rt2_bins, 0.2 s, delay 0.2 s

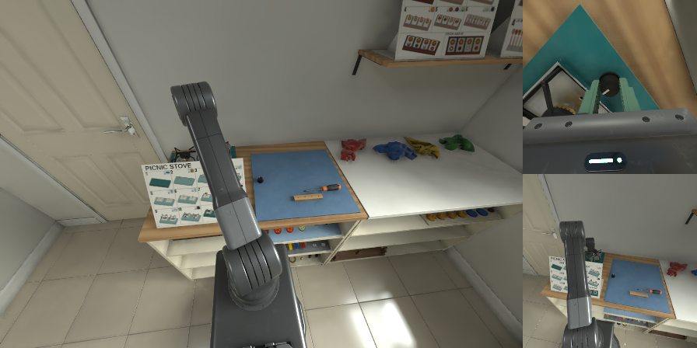R 669 152 88, 0 0 -100, -87 49 0, 28. Base. Head -6 46. Camera -87 -7 759, 69 -8 -72, -11 -99 0

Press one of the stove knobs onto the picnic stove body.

0 128 128 124 128 128 128 254 128 128 128 128 128
